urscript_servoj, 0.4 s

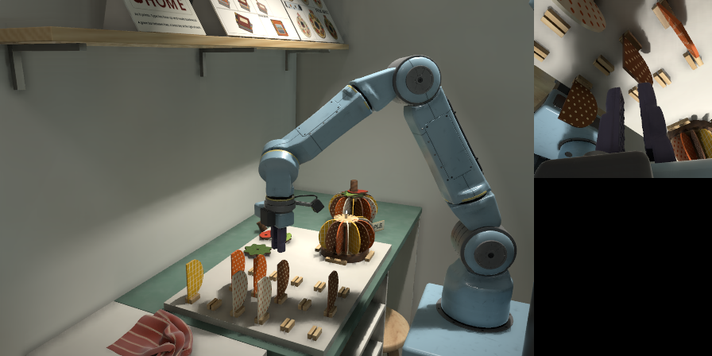R joints -19 22 12 107 -22 61 -43, 465 217 164, 0 -1 -100, 87 -49 0, 13. Torso joints 453. Base. Camera 47 1084 581, 45 -86 -26, -89 -46 0
servoj([-0.3311, 0.3802, 0.2093, 1.8705, -0.3902, 1.0633, -0.7530])
rq_move(209)
set_torso([0.453])
set_base([0.000, 0.000, 0.0000])

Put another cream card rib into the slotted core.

servoj([-0.3608, 0.4863, 0.3248, 1.7953, -0.4723, 1.0474, -1.0585])
